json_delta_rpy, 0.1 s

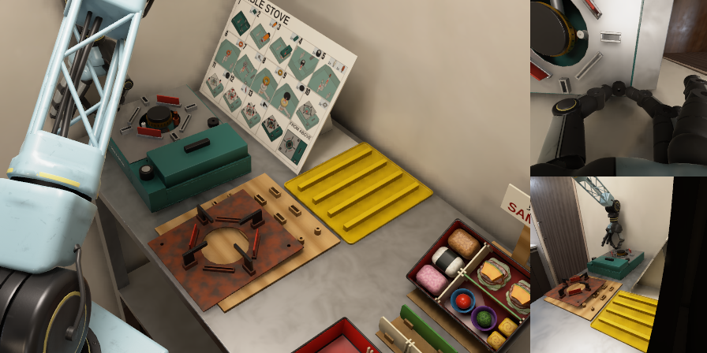R 660 518 98, 0 0 -100, -92 40 1, 21, tips 0 -23 175, 30 111 167, 0 22 177, -30 111 167. Camera -116 -457 969, 61 41 -68, 56 -83 1

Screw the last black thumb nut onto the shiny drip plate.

{"arm": {"position": {"x": 0.7, "y": -0.8, "z": -1.0}, "grip": 0.04, "thumb": {"thumb_x": 0.0, "thumb_y": -2.4, "thumb_z": 1.1}, "middle": {"middle_x": 0.0, "middle_y": 3.4, "middle_z": 1.4}}}
